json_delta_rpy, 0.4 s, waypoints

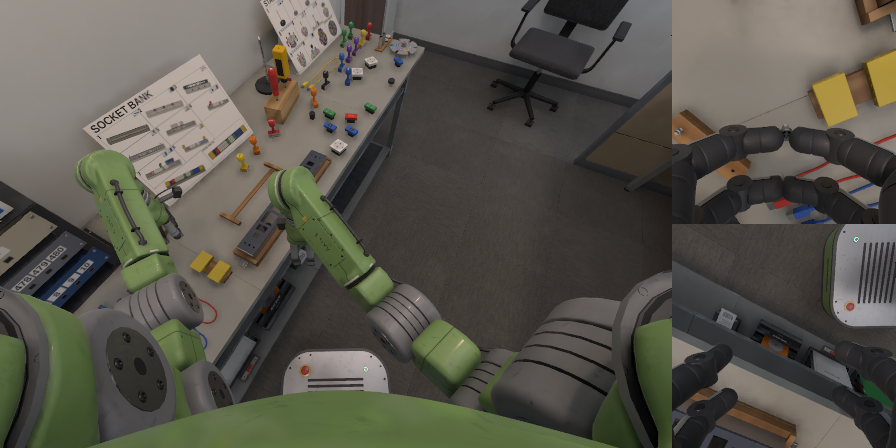R 421 76 115, 0 0 -100, -100 -1 0, 71, tips 18 -44 147, 18 44 146, -18 44 146, -18 -44 146. L 460 440 124, 0 1 -100, -81 -58 -1, 3, tips 18 10 131, 18 -8 131, -18 -7 130, -18 6 130. Base. Camera 99 1 801, 49 -1 -87, -2 -100 0

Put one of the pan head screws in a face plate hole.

{"right": {"position": {"x": -0.2, "y": 0.1, "z": 0.3}, "thumb": {"thumb_x": 0.0, "thumb_y": 0.1, "thumb_z": 0.0}, "index": {"index_x": 0.0, "index_y": 0.3, "index_z": 0.0}, "middle": {"middle_x": 0.0, "middle_y": 0.3, "middle_z": 0.0}, "ring": {"ring_x": 0.0, "ring_y": -0.3, "ring_z": 0.0}}, "left": {"position": {"x": 10.3, "y": -93.8, "z": -5.3}, "rotation": {"roll": -0.7, "pitch": 0.1, "yaw": -33.7}, "grip": 0.00, "thumb": {"thumb_x": 0.0, "thumb_y": -3.2, "thumb_z": -2.1}, "index": {"index_x": 0.0, "index_y": 3.8, "index_z": -2.2}, "middle": {"middle_x": 0.0, "middle_y": 2.7, "middle_z": -1.5}, "ring": {"ring_x": 0.0, "ring_y": -3.2, "ring_z": -1.6}}, "base": {"forward": 0.1, "left": -0.1, "turn_left": 0.0}}
